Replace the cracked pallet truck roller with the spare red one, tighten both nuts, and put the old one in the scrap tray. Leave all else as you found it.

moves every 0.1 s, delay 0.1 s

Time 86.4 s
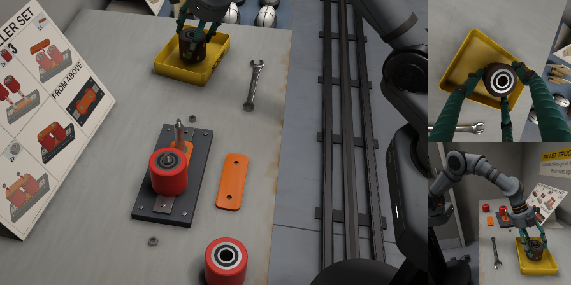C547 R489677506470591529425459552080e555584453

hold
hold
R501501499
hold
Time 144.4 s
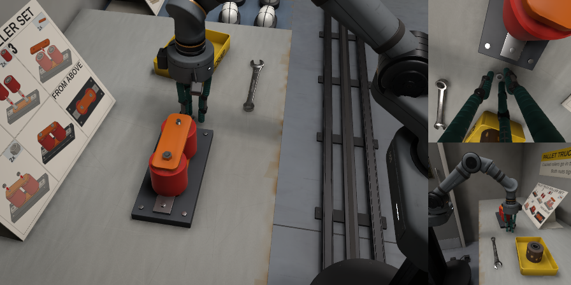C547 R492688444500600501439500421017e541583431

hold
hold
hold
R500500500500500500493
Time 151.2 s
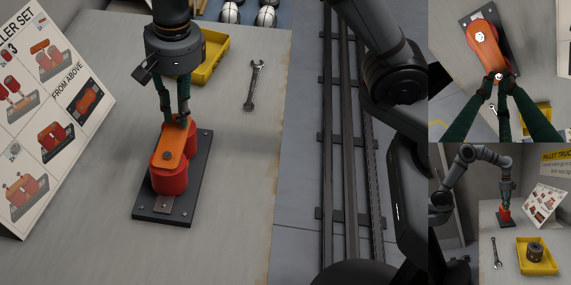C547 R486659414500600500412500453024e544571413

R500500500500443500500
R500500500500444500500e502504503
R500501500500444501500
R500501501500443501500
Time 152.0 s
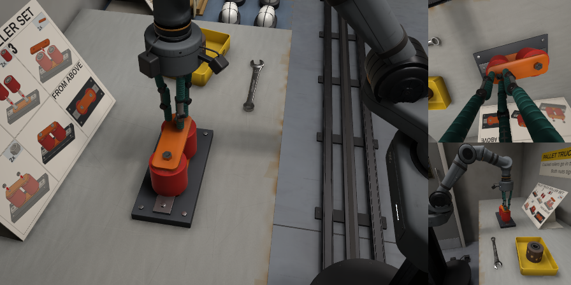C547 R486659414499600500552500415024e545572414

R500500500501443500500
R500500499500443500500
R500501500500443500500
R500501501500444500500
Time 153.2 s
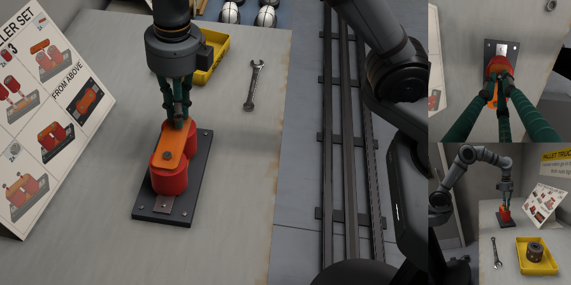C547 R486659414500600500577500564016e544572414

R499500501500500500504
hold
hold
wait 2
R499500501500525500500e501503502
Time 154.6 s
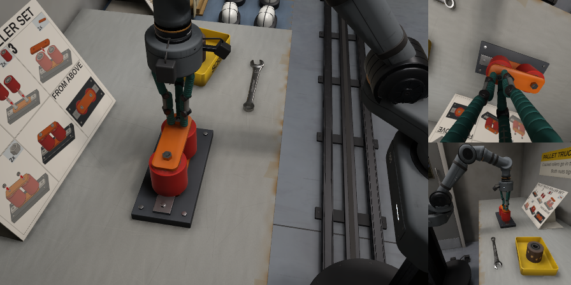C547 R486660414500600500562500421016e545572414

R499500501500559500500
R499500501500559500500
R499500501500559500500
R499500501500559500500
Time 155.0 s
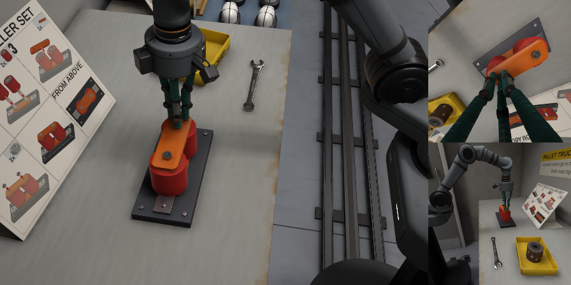C547 R486660414500600500478500403016e544571413

R499500501500559500500e500502501
R499500501500559500500
R499500501500559500500
R499500501500559500500
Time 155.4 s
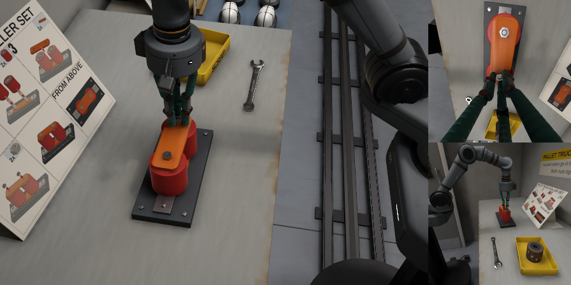C547 R486660414500600500406501467016e544572413

R499500501500558500500
R499500501500558500500
R499500501500559500500
R499500501500559500500
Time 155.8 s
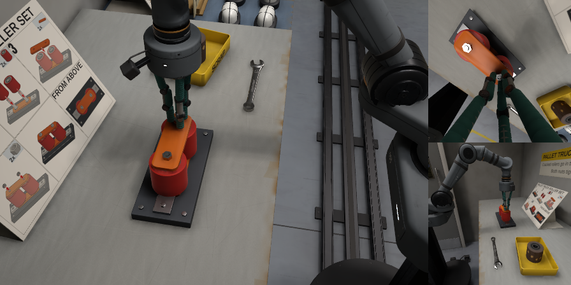C547 R486660414501600500410500543016e544571412

R499500501500559500500e500500501
R499500501500559500500
R499500501500555500510
R499500501500534499508
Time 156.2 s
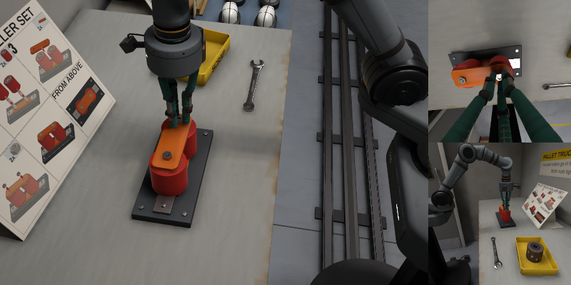C547 R486660414500600500476500597016e544570412

R499500501500512500500
hold
hold
R501500499
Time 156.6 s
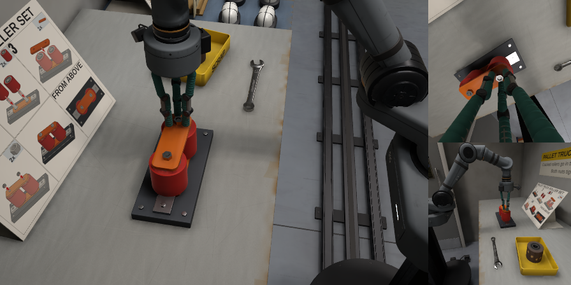C547 R486660414500600500496500600024e544570412

hold
hold
hold
R500500500500475500500
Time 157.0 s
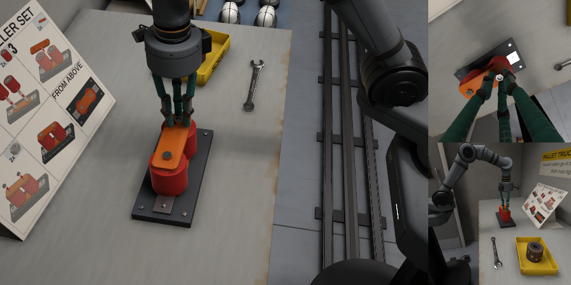C547 R486660414500600500490500600024e544570412

R500500500500450500500
R500500500500443500500
R500500500500443500500
R500500500501442500500
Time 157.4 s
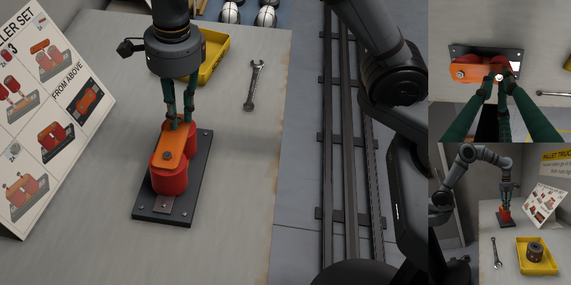C547 R486660414501600500418500557024e543571412

R500500500500442501500e502503503
R500500500500442501500
R500500501500442500500
R500500500500442500500
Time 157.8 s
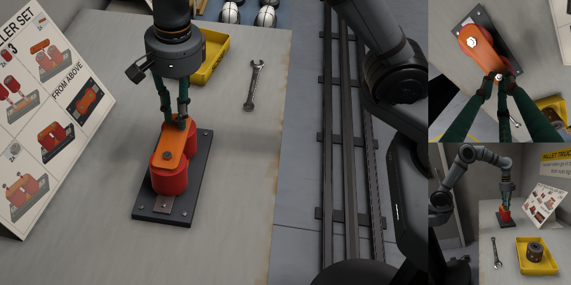C547 R486660414500600501404500471024e544571413

R499500500500442500500
R500500500500442500500
R500500500500442500500
R500500500500442500500
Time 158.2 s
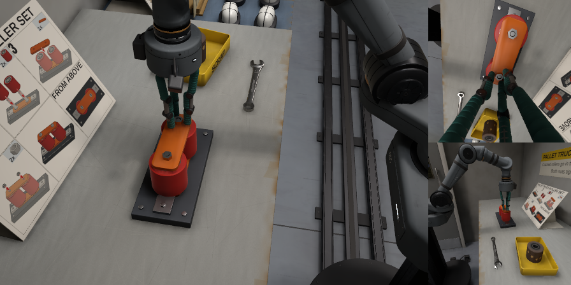C547 R486660414500600500453500412024e544571413

R500500500500442500500
R500500500500442500500
R500500500500442500500
R500500500500442500500
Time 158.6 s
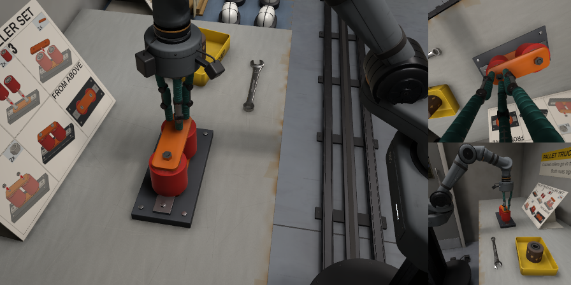C547 R486660414500600500539500408024e544572413

R500500500500442501500e501503503
R500500500500442501500
R501500501500442500500
R500500500500442500500
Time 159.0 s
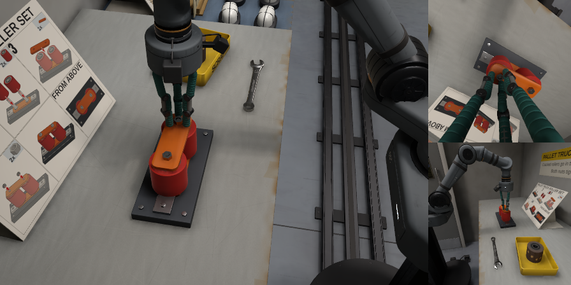C547 R486660414500600499596500473024e545572414

R499500499500442500500
R500500500501442500500
R500500500501446501486
R500500500500467500500
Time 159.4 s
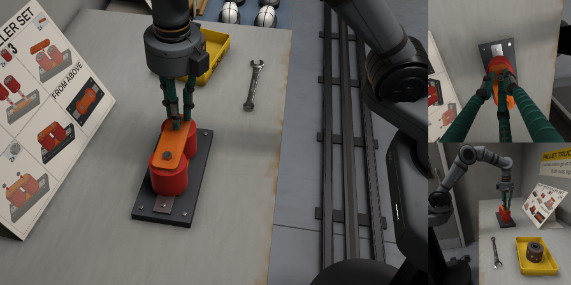C547 R486660414500600500583500556023e544572414

R500500500500489500500
hold
hold
R499500501500500500493
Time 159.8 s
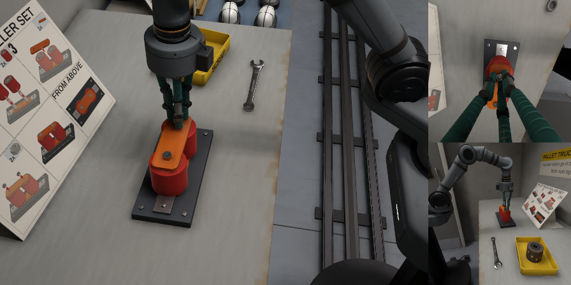C547 R486660414500600500577500564016e544572414

R499500501500500500504
hold
hold
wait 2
R499500501500525500500
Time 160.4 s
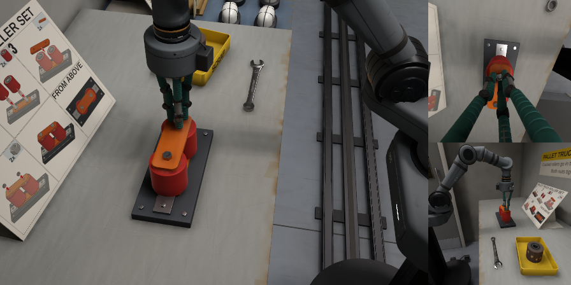C547 R486660414500600500577500564016e544573414

R499500501500550500500
R499500501500558500500e501502502
R499500501500559500500
R499500501500559500500
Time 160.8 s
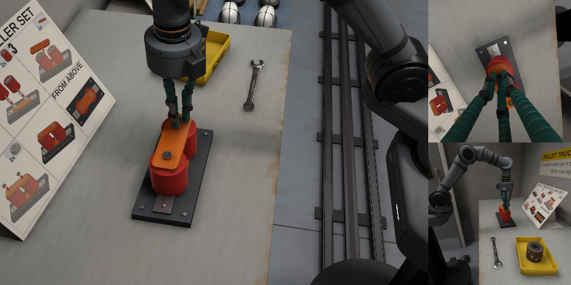C547 R486660414500600500600500499016e544573414

R499500501500558500500
R499500501500558500500
R499500501499559500500
R499500501499559500500
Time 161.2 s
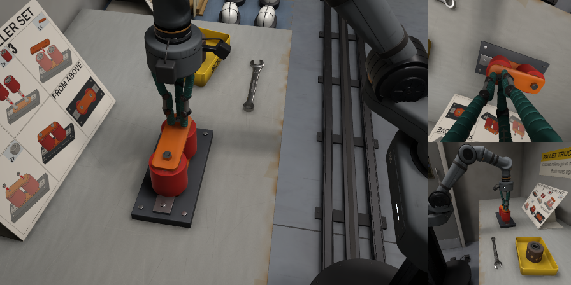C547 R486660414500600500553500415016e544572414

R499500501500559500500
R499500501500559500500e500501501
R499500501500558500500
R499500501500558500500
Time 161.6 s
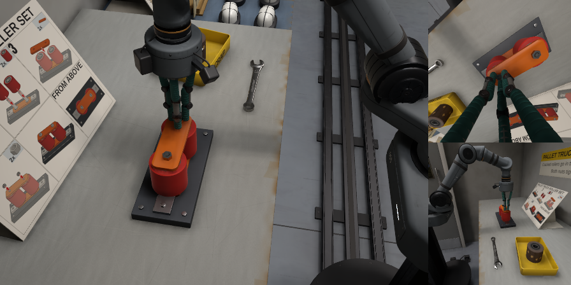C547 R486660414500600500477500403016e544572413

R499500501500559500500
R499500501500559500500
R499500501500558500500
R499500501500558500500
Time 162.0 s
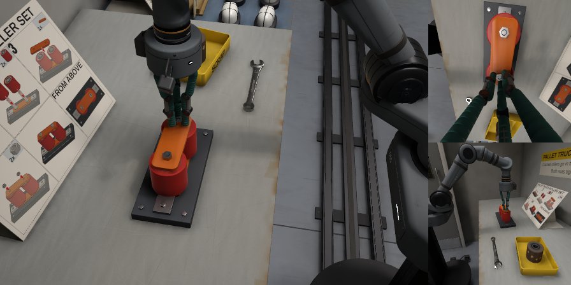C547 R486660414500600500410500457016e544571413

R499500501500558500500e500501501
R499500501500558500500
R499500501500558500500
R499500501500559500500
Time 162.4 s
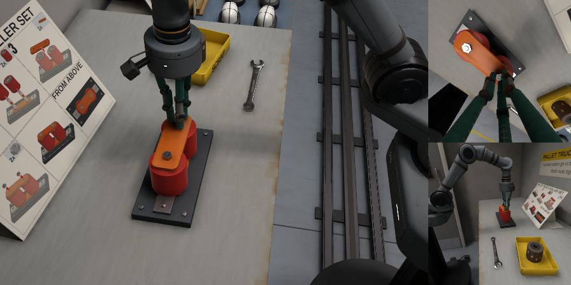C547 R486660414500600500415500553016e544571413

R499500501500558500500
R499500501500558499500
R499500501500554499510e499501500
R499500501500533500508
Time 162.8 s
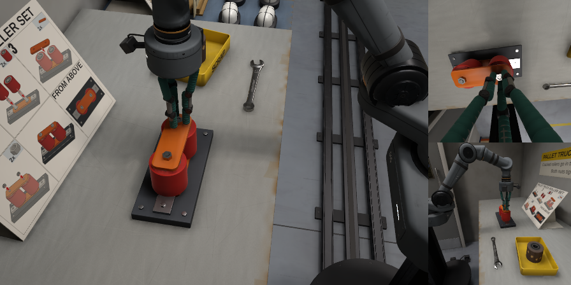C547 R486660414501600500486500599018e543571412

R500500500500512500500
hold
hold
hold
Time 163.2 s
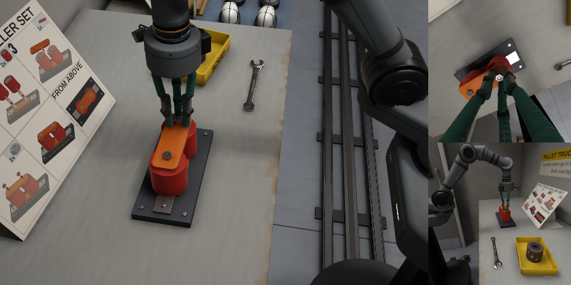C547 R486660414500600500497500600024e543571412

hold
R500500500500475500500
R500500500500450500500
R500500500500442501500
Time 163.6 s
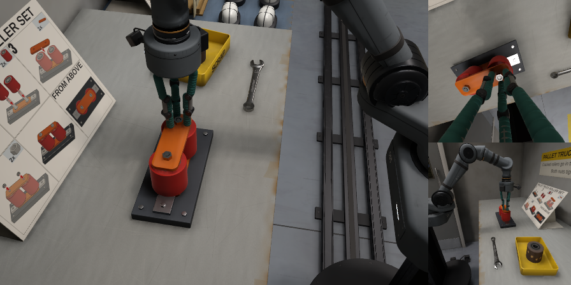C547 R486660414501600500450500586024e543571412

R500500500500442501500
R500500501500442500500
R500500501500442500500
R500501500500442500500
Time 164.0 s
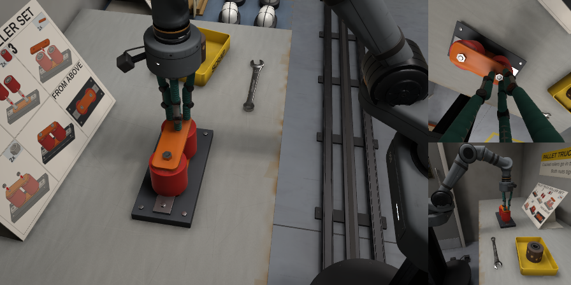C547 R486660414500600500401500515024e544571413

R500500500500442501500
R500500500500442501500e502503503
R500500500500442500500
R500500500500442500500
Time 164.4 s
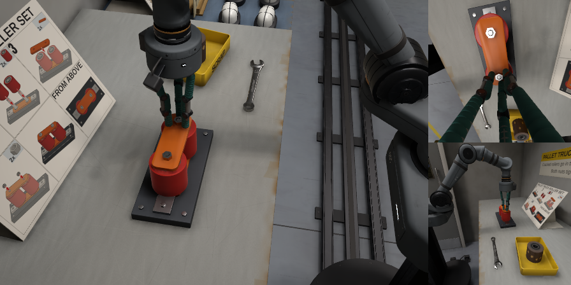C547 R486660414500600500426500432024e544572413

R499500500500442500500
R500500500500442500500
R500500500500443500500
R500500500500443501500
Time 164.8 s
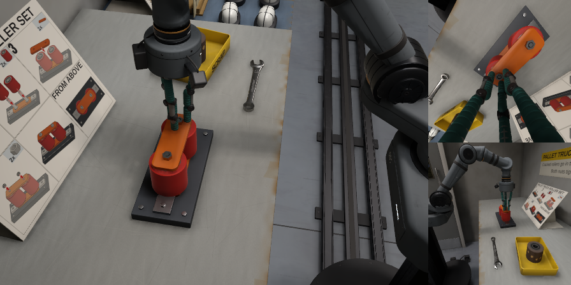C547 R486660414500600500506500400024e544572413

R500500500500442501500
R501500500500442500500
R500500500500442500500
R499500500501442500500
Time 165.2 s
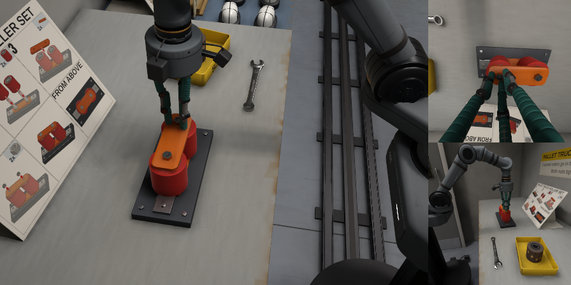C547 R486660414499600499575500434024e544572414

R500500500501442500500
R500500500500442500500
R500500500500442500500e500505503
R501500501500442500500
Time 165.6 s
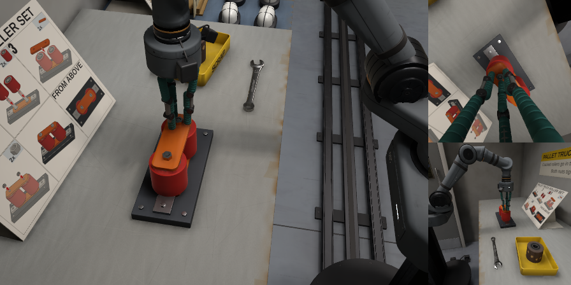C547 R486660414500600500599500517024e544573414

R501500500500446500486
R500500499500467500500
R499500499
hold
